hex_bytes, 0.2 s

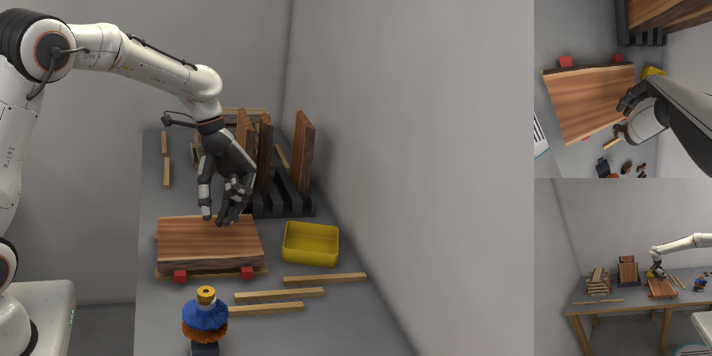R -72 614 1038, -7 74 -67, 66 54 53, 30, tips 21 40 176, 33 93 178, 9 92 178, -14 57 94, -30 56 84. Base. Camera 741, 3 44 90, 100 -8 0

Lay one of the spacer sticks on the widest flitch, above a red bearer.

7A38957F982490599DC6B800800800800800800800800800800800800800800800800800800
